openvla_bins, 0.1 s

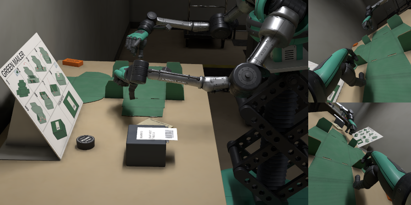R -78 -192 2004, -20 98 -2, -34 -9 -94, 27, tips 17 17 106, 16 76 108, 6 43 75, -10 40 66, -21 39 59. L -93 -43 1659, -17 67 72, 28 74 -62, 27, tips 16 -18 106, 16 -76 108, 6 -44 74, -10 -40 66, -21 -39 60. Base. Camera 1446, 2 -92 -39

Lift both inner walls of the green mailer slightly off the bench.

136 131 144 139 128 123 73 128 128 128 128 128 128 128 128 128 128 128 128 128 128 128 134 142 118 117 131 125 71 128 128 128 128 128 128 128 128 128 128 128 128 128 128 128 128 128 128
